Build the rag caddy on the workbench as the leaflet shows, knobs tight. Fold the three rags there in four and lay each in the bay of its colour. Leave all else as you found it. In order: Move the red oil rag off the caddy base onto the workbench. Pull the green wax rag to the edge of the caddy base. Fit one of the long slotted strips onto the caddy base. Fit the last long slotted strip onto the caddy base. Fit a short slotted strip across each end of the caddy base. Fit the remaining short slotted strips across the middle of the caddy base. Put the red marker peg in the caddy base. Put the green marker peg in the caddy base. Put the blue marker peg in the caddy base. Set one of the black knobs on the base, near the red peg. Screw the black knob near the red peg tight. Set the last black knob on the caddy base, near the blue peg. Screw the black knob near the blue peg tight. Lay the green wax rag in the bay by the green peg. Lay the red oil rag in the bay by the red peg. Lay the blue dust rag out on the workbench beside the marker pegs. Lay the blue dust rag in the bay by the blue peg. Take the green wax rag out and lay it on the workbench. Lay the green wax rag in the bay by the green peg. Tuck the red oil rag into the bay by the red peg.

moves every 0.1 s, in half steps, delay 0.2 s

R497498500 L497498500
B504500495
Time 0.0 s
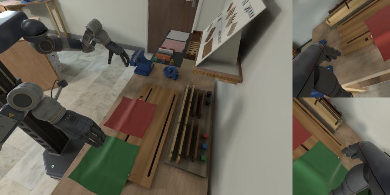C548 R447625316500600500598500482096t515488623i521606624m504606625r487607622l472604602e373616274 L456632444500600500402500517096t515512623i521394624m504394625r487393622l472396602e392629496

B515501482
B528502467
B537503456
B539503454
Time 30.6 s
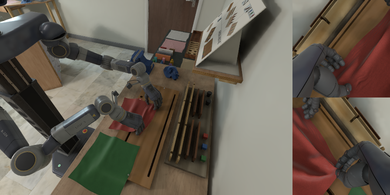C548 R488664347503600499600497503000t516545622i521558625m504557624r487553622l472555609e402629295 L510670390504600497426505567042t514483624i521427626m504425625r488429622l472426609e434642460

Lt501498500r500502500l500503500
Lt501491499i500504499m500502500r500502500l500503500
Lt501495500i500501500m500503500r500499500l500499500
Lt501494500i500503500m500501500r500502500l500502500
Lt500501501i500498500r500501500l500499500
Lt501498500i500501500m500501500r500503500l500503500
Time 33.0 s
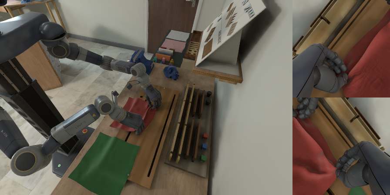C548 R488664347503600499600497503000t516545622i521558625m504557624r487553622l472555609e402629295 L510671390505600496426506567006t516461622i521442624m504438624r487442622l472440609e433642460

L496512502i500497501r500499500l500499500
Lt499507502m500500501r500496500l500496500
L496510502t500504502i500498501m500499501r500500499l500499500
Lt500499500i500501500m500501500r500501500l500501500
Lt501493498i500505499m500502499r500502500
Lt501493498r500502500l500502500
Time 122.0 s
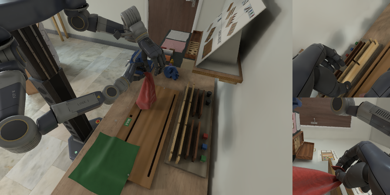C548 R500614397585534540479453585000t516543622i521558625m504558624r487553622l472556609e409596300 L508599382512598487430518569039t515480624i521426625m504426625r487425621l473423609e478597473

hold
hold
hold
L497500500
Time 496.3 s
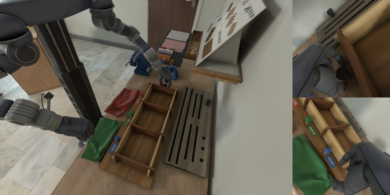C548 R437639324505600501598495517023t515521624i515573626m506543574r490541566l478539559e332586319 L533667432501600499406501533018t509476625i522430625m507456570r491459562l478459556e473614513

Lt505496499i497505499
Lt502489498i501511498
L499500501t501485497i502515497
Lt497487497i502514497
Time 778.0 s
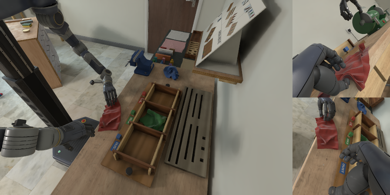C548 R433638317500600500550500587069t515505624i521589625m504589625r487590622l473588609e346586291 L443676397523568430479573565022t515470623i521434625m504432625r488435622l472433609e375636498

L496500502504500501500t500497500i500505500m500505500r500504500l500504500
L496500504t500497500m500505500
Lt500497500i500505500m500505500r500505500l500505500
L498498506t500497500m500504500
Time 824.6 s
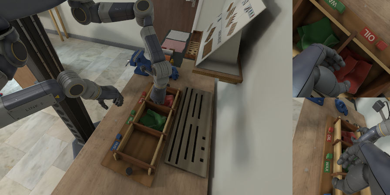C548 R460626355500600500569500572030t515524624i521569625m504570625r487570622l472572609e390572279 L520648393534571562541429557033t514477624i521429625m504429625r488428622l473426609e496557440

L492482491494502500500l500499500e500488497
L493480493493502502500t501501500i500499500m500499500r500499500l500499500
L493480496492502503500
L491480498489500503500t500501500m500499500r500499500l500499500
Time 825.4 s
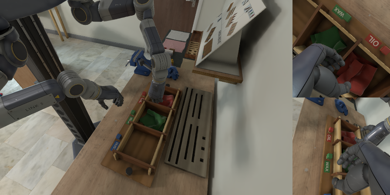C548 R460626355500600500569500572030t515524624i521569625m504570625r487570622l472572609e390572279 L517640389534578553545437564038t515480624i521427625m504426625r488426622l472424609e497552445

L493484499493500502500
L494488500495500503500
L497494500496500502500
hold
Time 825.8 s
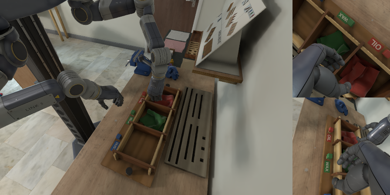C548 R460626355500600500569500572030t515524624i521569625m504570625r487570622l472572609e390572279 L516637388532582548546442568039t515480624i521426625m504426625r488426622l472423609e497551449

hold
hold
L499502504496500502500t500502500i500498500m500498500r500498500l500498500
L499502507490498505500t500505500i500496500m500496500r500495500l500496500e501504517
L499504510485496508500t500504500i500496500m500496500r500496500
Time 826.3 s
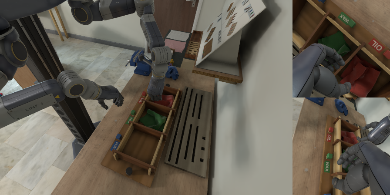C548 R460626355500600500569500572030t515524624i521569625m504570625r487570622l472572609e390572279 L516637388532583546546444569040t515481624i521425625m504425625r488425622l472423609e497551450

L501506511482496511500t500504500i500496500m500496500r500496500l500497500
L501508511481498512500t500504500i500496500m500496500r500497500l500496500
L501506511479496511500r500497500
L499506510481496510500t500504500i500496500m500496500r500496500l500496500
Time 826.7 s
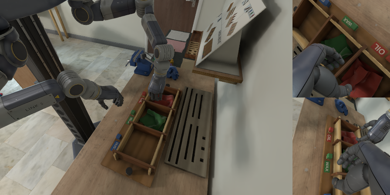C548 R460626355500600500569500572030t515524624i521569625m504570625r487570622l472572609e390572279 L516639389524590536548456576051t515486624i521420625m504420625r488420622l472418609e497554458

L499508510482496511500t500503500
L502508510479496511500t500505500i500495500m500495500r500495500l501498500e495528533
L501508511479496511500i500497500m500497500r500497500l501497500
L501508511482496511500t500505500i500495500m500495500r500495500l500496499
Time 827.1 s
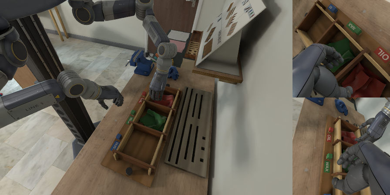C548 R460626355500600500569500572030t515524624i521569625m504570625r487570622l472572609e390572279 L516641391515596523549472583060t515491624i521416625m504415625r488415622l472413609e496560467

L501508511482496511500i500497500m500497500r500497500l500498500
L499508510479496511500t501505500i500495500m500495500r500495500l500496498
L499508510479496511500i500497500m500497500r500497500l500495498
L501508511481496510500t500505500i500495500m500495500r500495500l500494498
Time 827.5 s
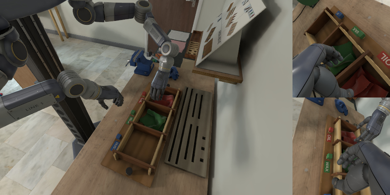C548 R460626355500600500569500572030t515524624i521569625m504570625r487570622l472572609e390572279 L516643392506599509548489587070t515496624i521410625m504410625r487410622l473410609e493568474

L501508511481496512500t500503500i500497500m500497500r500497500l500498500
L502510510479496511500t500505500i500495500m500495500r500495500l500496498e487538515
L502512510479496511500l500498499e484538515
L502512513477496511500t500505500i500495500m500495500r500495500l499494497e481544515
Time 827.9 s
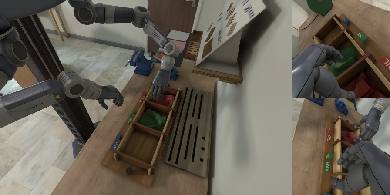C548 R460626355500600500569500572030t515524624i521569625m504570625r487570622l472572609e390572279 L517645394498600494545507589081t515501624i521405625m504405625r487405622l473406607e490577480

L502514515475496513500l499495498e478548513
L504516514474494514500t500504500i500496500m500495500r500495500l499494497e478548507
L505518512472494513500t500503500
L506524514474494511500t500503500i500497500m500496500r500496500l500496498
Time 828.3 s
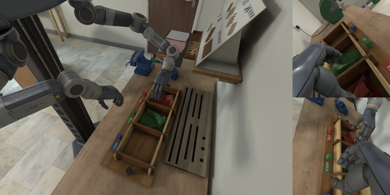C548 R460626355500600500569500572030t515524624i521569625m504570625r487570622l472572609e390572279 L517648396489596475540528587092t515507624i521399625m504400625r487399622l472401605e485587483

L504530514475494510500t500502500
L500538508482496508500
L500546503490498505500
L499540499
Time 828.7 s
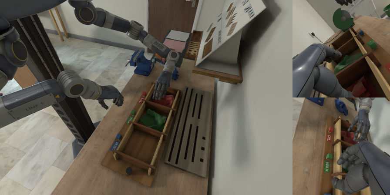C548 R460626356500600500569500572030t515524624i521569625m504570625r487570622l472572609e390572279 L519654398483589457534546582096t515510624i521398625m504396625r487395622l472397603e480597481

L497528500
L497512500
L497502500e505494497
hold
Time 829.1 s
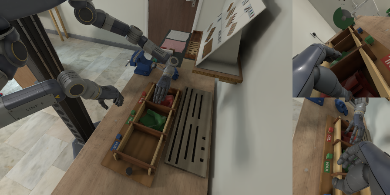C548 R460626355500600500569500572030t515524624i521569625m504570625r487570622l472572609e390572279 L519661397482588456533547582096t515510624i521398626m504396625r487395622l472397603e480601477

hold
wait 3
L499496499
hold
hold
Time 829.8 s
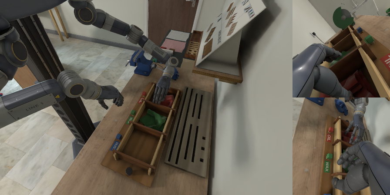C548 R460626355500600500569500572030t515524624i521569625m504570625r487570622l472572609e390572279 L519661397482588456533547582096t515510624i521398626m504396625r487395622l472397603e480600478

L499500501
hold
L496498499
L496498496
L495500493
L492500491
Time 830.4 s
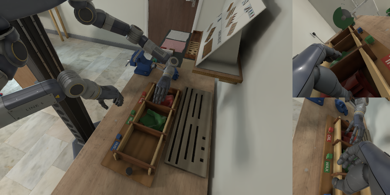C548 R460626355500600500569500572030t515524624i521569625m504570625r487570622l472572609e390572279 L519661397482588456533547582096t515510624i521398626m504396625r487395622l472397603e480600477

L492498491
L494498492
L492498491
L492498491
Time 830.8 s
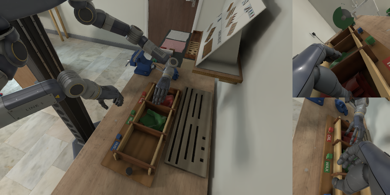C548 R460626355500600500569500572030t515524624i521569625m504570625r487570622l472572609e390572279 L518661395482588456533547582096t515510624i521398626m504396625r487395622l472397603e480600477

L495500490
L494500489
L492498491
L492498491
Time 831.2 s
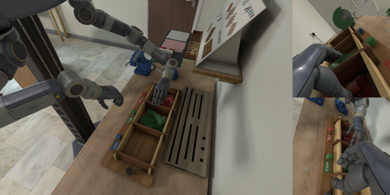C548 R460626355500600500569500572030t515524624i521569625m504570625r487570622l472572609e390572279 L517661392482588456533547582096t515510624i521398626m504396625r487395622l472397603e480601476

L494498492
L492498491
L492498491
L492498491
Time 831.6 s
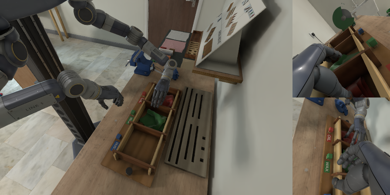C548 R460626355500600500569500572030t515524624i521569625m504570625r487570622l472572609e390572279 L516661390482588456533547582096t515510624i521398626m504396625r487395622l472397603e480601476

L492498491
L492500491
L494500492
L494498492e505494494
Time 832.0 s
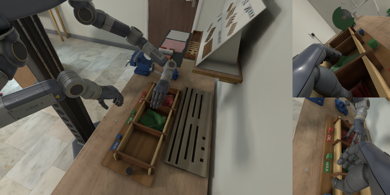C548 R460626355500600500569500572030t515524624i521569625m504570625r487570622l472572609e390572279 L514661388482588456533547582096t515510624i521398626m504396625r487395622l472397603e480602475

L492498491
L492498491
L494498492
L494498492
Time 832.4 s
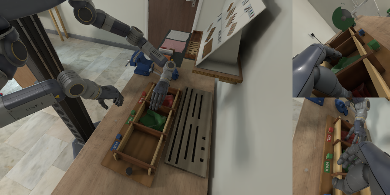C548 R460626355500600500569500572030t515524624i521569625m504570625r487570622l472572609e390572279 L513661385482588456533547582096t515510624i521398626m504396625r487395622l472397603e481601474

L492498491
L492498491
L494498492
hold
